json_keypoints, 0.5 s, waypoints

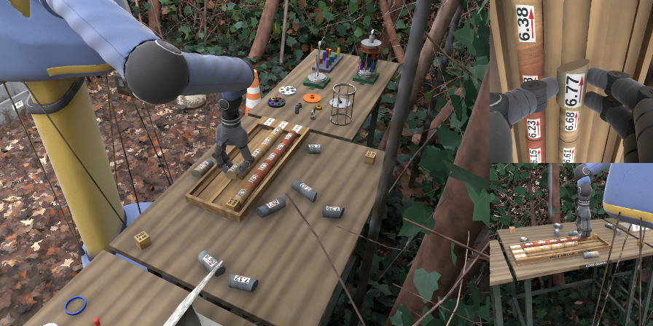R 531 -299 82, 1 0 -100, -87 49 -1, 28, tips 0 -25 176, 15 25 178, -15 25 178. Base. Camera 605 -1410 953, -3 79 -61, 100 1 -4
{"arm": {"points": [529.9, -298.5, 201.9, 551.6, -310.4, 82.0, 509.5, -286.9, 81.7], "thumb": [0.0, -25.4, 175.9], "index": [15.2, 25.2, 177.6], "middle": [-15.2, 25.1, 177.7]}, "base": [0.0, 0.0, 0.000]}

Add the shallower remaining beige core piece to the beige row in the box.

{"arm": {"points": [525.4, -300.8, 184.7, 540.2, -309.0, 64.7, 511.2, -292.9, 64.7], "thumb": [0.0, 0.7, 164.6], "index": [15.2, 3.4, 169.7], "middle": [-15.2, 3.4, 169.8]}}
